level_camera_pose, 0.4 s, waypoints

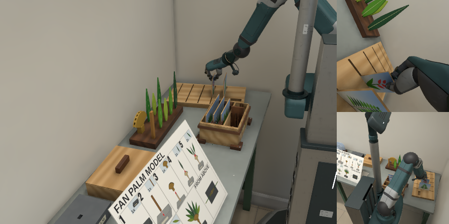R 186 716 1564, 0 90 44, -97 -11 23, 1, tips 15 36 124, 21 52 125, 4 53 125. Base. Camera 833, -3 50 87, 100 5 0
R546679641500590544403489523001t500500500i500500500m500500500 B500500500

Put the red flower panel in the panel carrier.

R547677641501590544403489523000t501507498i500496499m500498499
